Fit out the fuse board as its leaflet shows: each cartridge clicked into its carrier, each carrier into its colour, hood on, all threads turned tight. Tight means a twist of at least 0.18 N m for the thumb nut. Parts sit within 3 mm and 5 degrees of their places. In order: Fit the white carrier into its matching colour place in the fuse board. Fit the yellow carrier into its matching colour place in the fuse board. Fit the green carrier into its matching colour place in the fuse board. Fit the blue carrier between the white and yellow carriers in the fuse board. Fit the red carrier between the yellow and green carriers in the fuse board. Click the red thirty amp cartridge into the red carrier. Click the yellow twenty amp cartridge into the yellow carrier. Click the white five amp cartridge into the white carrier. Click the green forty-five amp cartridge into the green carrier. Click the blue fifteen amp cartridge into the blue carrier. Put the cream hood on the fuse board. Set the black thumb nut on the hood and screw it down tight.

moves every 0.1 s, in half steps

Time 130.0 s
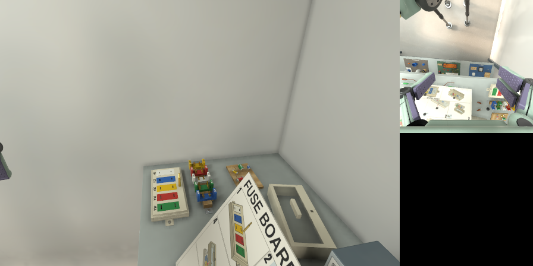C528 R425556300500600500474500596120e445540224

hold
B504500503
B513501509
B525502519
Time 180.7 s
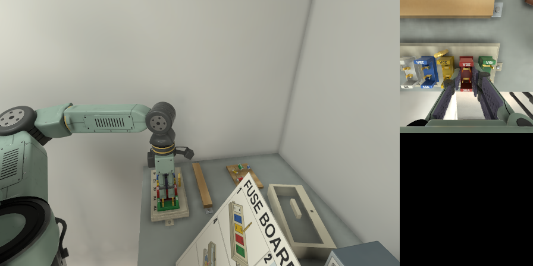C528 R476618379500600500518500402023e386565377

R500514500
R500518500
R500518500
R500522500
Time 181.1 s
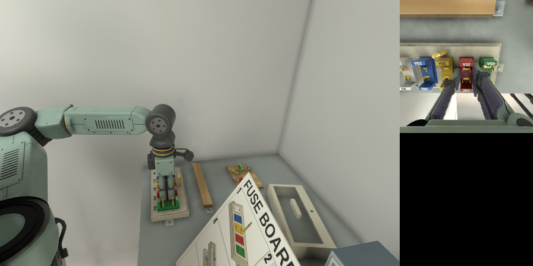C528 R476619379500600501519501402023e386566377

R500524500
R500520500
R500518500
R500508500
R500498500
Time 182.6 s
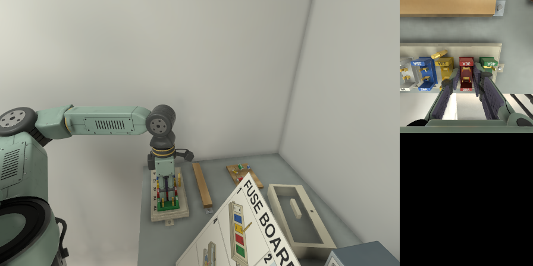C528 R476620379500600501518500402029e386566377

R502462499
R509434504
R522416510500500500491
R554428523
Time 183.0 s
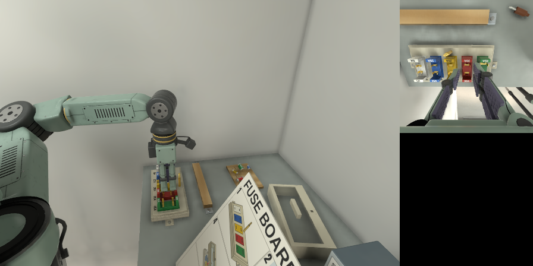C528 R478607380501600501519500402029e389560376

R584454533
R599474540
R603482543
R606484543500500500500
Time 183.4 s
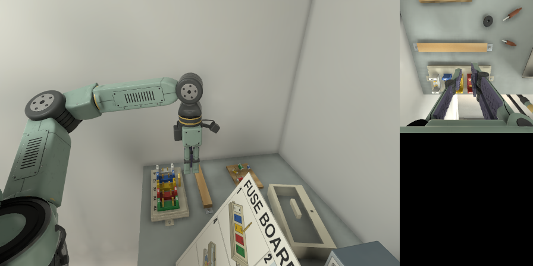C528 R497599388500600500518500402020e409555382

R603486543
R607484545
R606486543
R602486541
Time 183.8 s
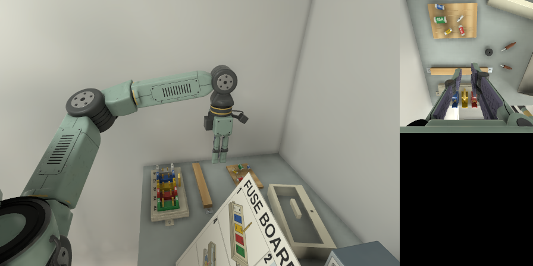C528 R519596397500600499518499402020e432555384

R595486541
R575490531
R551494523
R526498512
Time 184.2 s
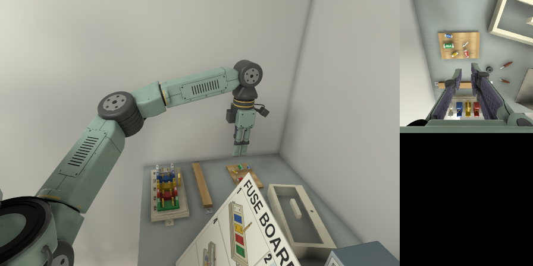C528 R535593403500600499518499402020e451556381

hold
hold
hold
hold
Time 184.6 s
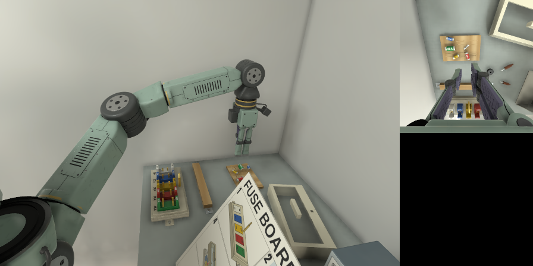C528 R536594404500600500518500402020e452556381

hold
hold
R503510501500492500500
R506520499500482500500
R511538498500468500500
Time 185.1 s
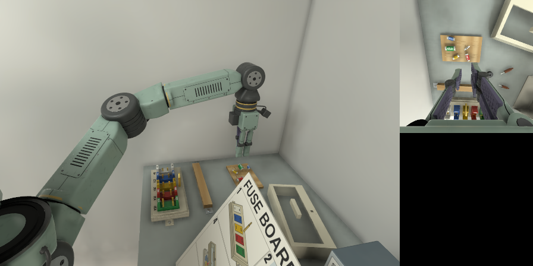C528 R537596404500600500527500404020e452556381

R513552499500458500500
R513558499500462500500
R509554499500476500500
R504552500500488500500
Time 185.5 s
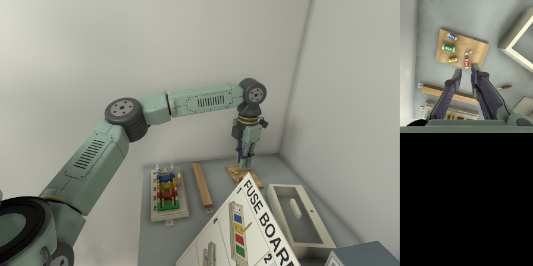C528 R539608404500600500548500412020e452560383

R503552501
R500546500
R500534500
R500518500
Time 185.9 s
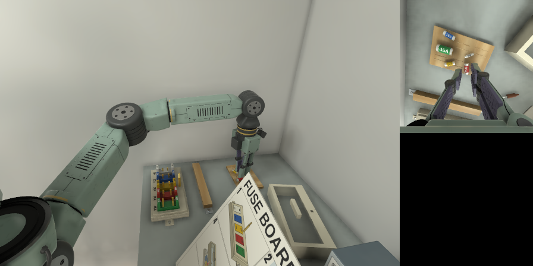C528 R539617404500600500549500413020e451564384

R500506500
hold
hold
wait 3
R500512500
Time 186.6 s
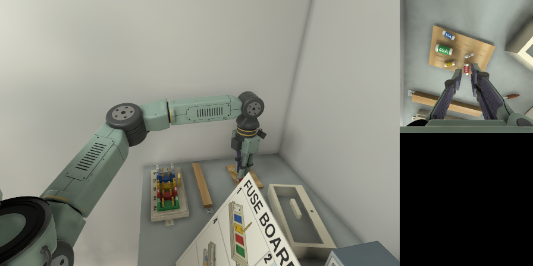C528 R539617404500600500549500413020e451565385

R500524500
R500530500
R499526498500498500500
R499516498
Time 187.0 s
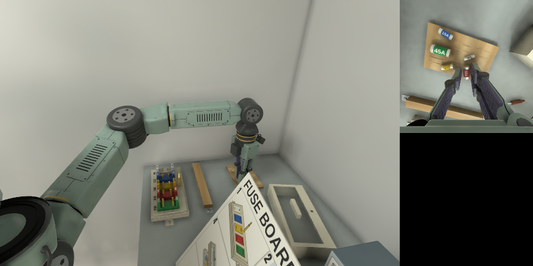C528 R539623403500600500550500413020e451567385

hold
hold
R500500500500500500480
hold
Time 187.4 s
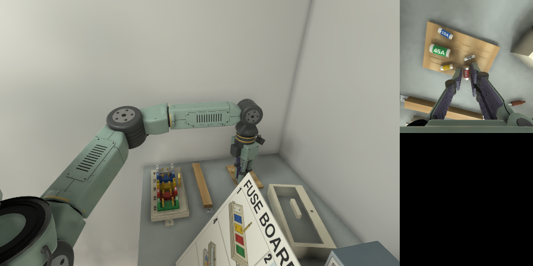C528 R539623403500600500550500413016e451567386

hold
hold
hold
hold
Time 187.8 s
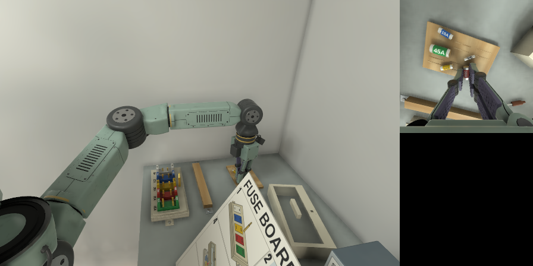C528 R539623403500600500550500413012e451567386

hold
hold
R500484500
R500466500
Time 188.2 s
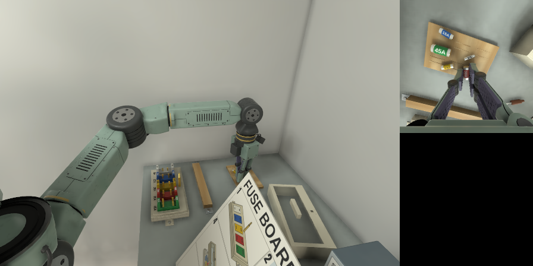C528 R539621404500600500550500413012e451567385

R497436499
R488416496
R463420485500506500500
R433442475500512500500
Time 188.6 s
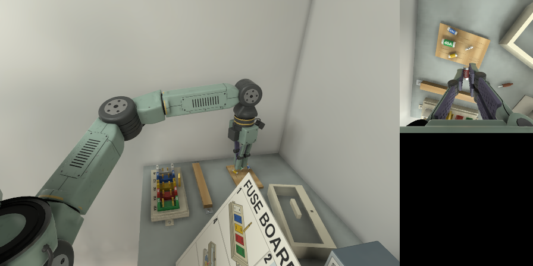C528 R534606401501600501547500412012e448560383

R409468466498514501500
R400488463498514501500
R399500461498516501500
R400502463497516502500
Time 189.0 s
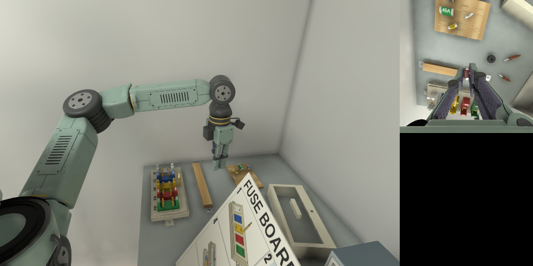C528 R514603394501600501537501407012e427555384

R399502461498516504500
R399502461499516503500
R398502459498516501500
R399500461497514502500
